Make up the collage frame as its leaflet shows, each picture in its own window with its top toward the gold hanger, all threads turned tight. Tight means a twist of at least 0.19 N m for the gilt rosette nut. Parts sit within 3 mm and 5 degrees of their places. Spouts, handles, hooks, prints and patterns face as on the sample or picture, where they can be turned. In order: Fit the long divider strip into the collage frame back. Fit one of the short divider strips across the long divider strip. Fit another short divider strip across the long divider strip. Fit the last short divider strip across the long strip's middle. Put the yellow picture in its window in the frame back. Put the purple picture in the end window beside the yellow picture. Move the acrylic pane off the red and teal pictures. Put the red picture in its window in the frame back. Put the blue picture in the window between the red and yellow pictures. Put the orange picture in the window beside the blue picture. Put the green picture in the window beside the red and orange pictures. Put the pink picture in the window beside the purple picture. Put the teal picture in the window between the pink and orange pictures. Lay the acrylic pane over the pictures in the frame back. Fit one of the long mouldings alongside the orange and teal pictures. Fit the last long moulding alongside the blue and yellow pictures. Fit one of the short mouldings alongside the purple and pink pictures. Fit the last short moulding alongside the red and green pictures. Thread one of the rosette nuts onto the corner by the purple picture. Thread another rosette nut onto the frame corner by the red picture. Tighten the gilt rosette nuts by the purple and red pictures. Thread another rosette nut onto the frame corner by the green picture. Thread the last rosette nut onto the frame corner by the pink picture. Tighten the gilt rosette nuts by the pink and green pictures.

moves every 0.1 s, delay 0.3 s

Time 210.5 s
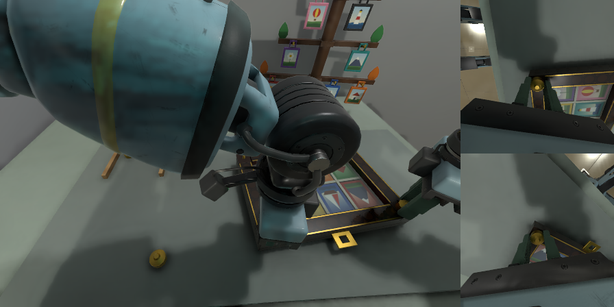C544 R583577294500600500439500421026e644541250 L516577283500600500512500599026e444499276

hold
hold
L500499500
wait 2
R501500500500524500500 L500499499500524500500
R501500500499548500500 L501499499500547500500
R501500500499558501500 L500499499499557500500
R501500500500559501500 L500499499499558500500
R501500500500558500500e501497499 L500499499499558500500e497513506
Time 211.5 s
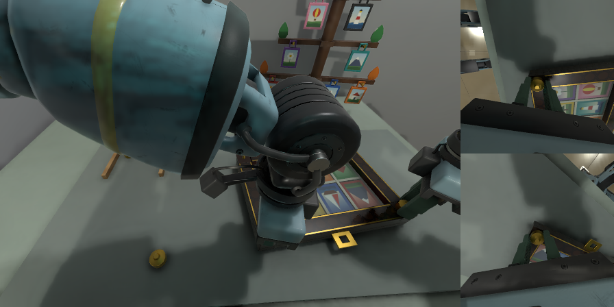C544 R583577294500600500416500446026e644541250 L516577283500600500544500590026e443502277

R501500500500558500500 L500499499499558500500
R501500500500559500500 L500499499499558500500
R501500500500558500500 L500499499499557500500
R501500500500559500500 L499499499499557500500
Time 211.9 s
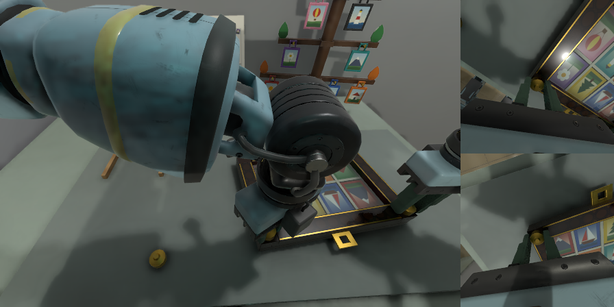C544 R583577294500600500404500528026e644540250 L517578284500600501597500524026e441508280

R501500500500559500500 L499499499499557500500
R501500500500559500500 L499499499499558500500e498510503
R502500500500559500500 L499499499499559500500
R502500500500559500500e502496497 L499499499499558500500
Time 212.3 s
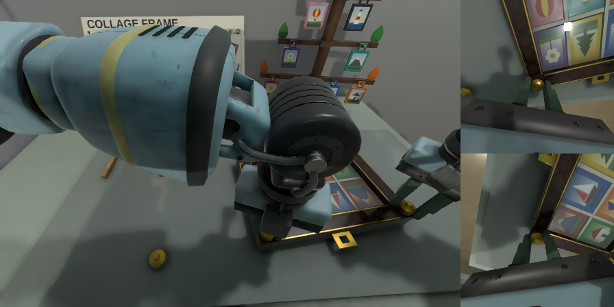C544 R583577294500600499449500586026e644541250 L517578284500600501588500453026e441515282

R502500500500559500500 L498499499499558500500
R502500499500558500500 L498499499499558500500
R502500499500556500500 L498499499499555501500
R501500499500543500500 L498499500499541501500
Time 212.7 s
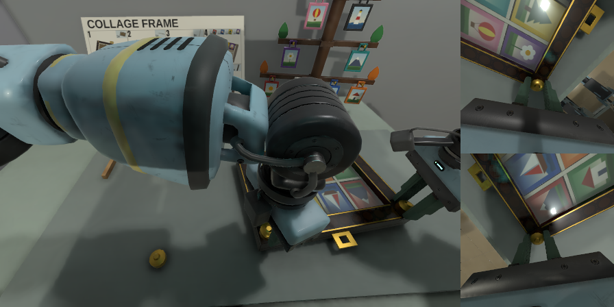C544 R583578294500600500532501595026e644540250 L517578283500600501521501402026e440520284

R501500499500529500500 L498499500499527501500
R501499499500522500500 L499499500499521501500e500500500
R501500499499520500500 L499499500499520501500
R501500499499519500500 L499499500499519501500
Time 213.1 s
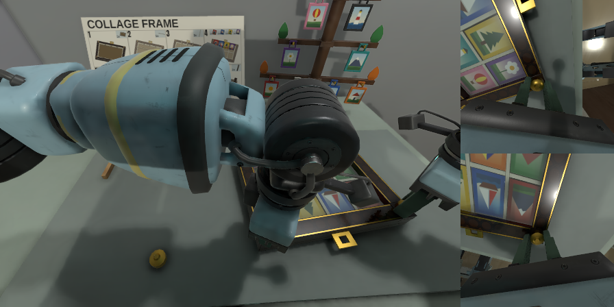C544 R583578294500600500588500548026e644540250 L517578283500600501450501413026e440523285

R501500499500522500500 L499499500499521501500
R501500499500536500500 L499499500499535501500
R501500499499550501500 L499499500500549500500
R501500499499558501500 L499499500500556500500
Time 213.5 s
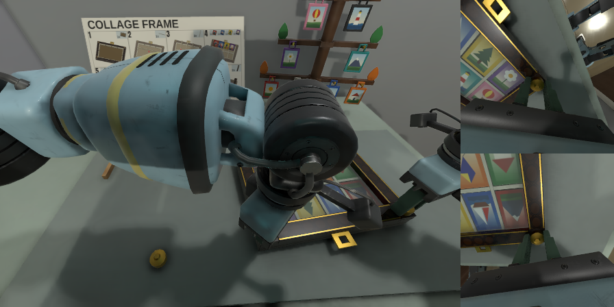C544 R583578294500600500597500525026e644541250 L517578283500600500429500429026e440524285

R501500499500559501500e501496497 L499499500500558500500e501505501
R501500499500558500500 L499499500500557500500
R501500499500556500500 L500499500500554500500
R501500499500543500500 L500499500500542500500
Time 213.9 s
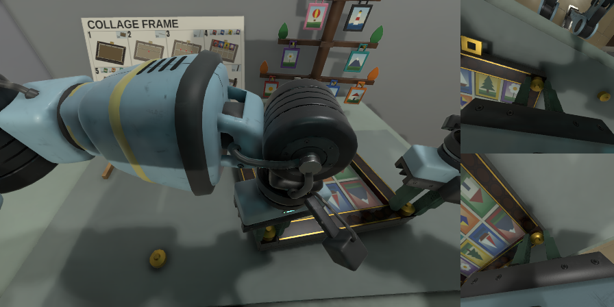C544 R583578294500600500583500444026e644540250 L517578283500600500400500505026e440528285

R500499499500529501500 L500499500500528500500
R500499499500522501500 L500499500499521500500
R500499499500520500500 L500499500499519500500
R500500499500520500500 L500499500500519500500
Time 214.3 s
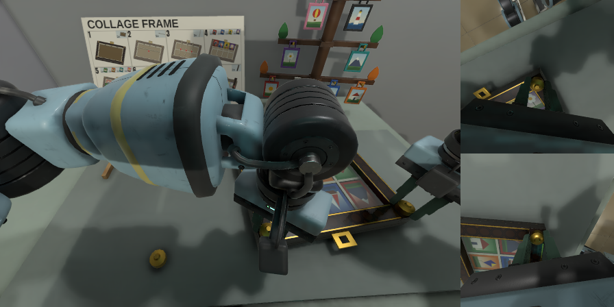C544 R583578294500600500534500406026e644540250 L516578283500600500422500563026e440530285

R500500500500522500500 L500499500500521500500e500498500
R500499500500535500500 L500499500500535500500
R500499500500546500500e501497499 L501499500500545499500
R500499500500532500500 L501499500499532500500
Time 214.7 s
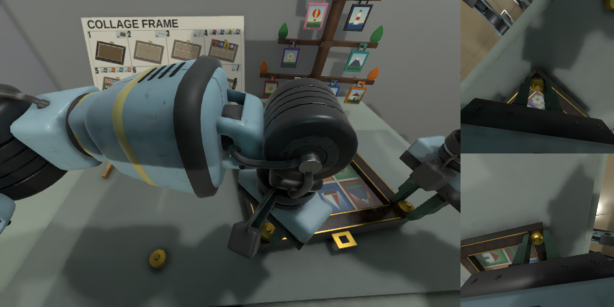C544 R583578294500600500505500400026e644540250 L516578283499600500444500583026e441530286

R500499500500512500500
L501499500500502500500
hold
R500499500500500500510 L500499500500500499510
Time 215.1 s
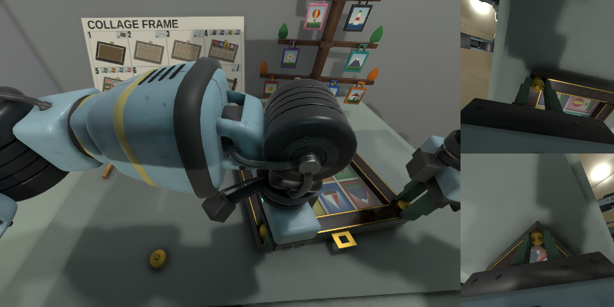C544 R583578294500600500461500408026e644540250 L516578284499600500485500599026e441531286

R500499500500500500509 L501499500500499499508
L500499499
hold
R500501500500496500500 L500500500500496500500
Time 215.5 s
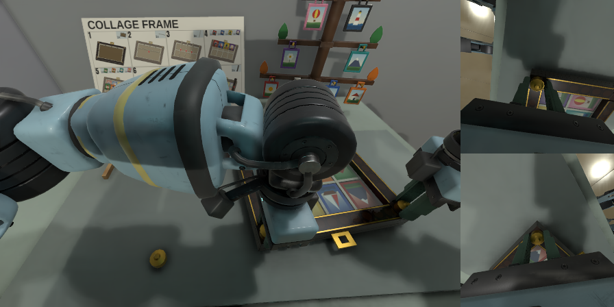C544 R583578294500600500461500408036e644540250 L516578284500600500485500599034e440531286

R500501500500478500500 L500500500500478500500
R500500500500458500500 L500500500500458501500
R500500499500448500500 L500500500500448501500
R500500500500446500500 L500500500500446500500
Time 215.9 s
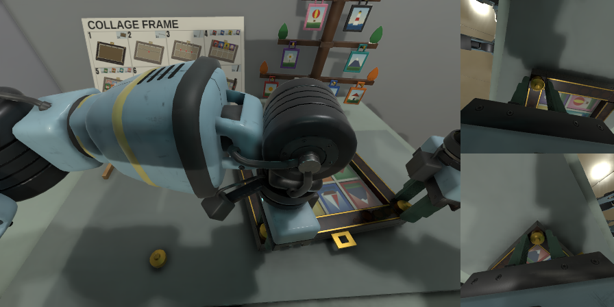C544 R583578294500600500474500403035e644540250 L517578283500600500472500596034e440531286

R500500500500447500500 L500500500500447500500
R500500500500446499500 L500500500500446500500e500491499
R500500500500446499500e500498501 L500500500500446500500
R500500500500447500500 L499500500501447500500
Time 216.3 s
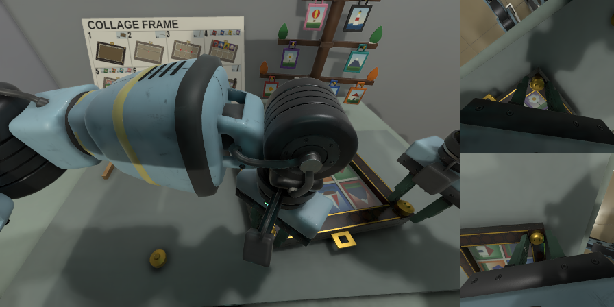C544 R583578294500600500559500419035e644540250 L517578283500600500408500538034e440530285

R500499500500446500500 L500500500501446500500
R501500500500447500500 L500500500500447500500
R500500500500447500500 L500500500500447500500
R500500500500446499500 L500500500500446500500
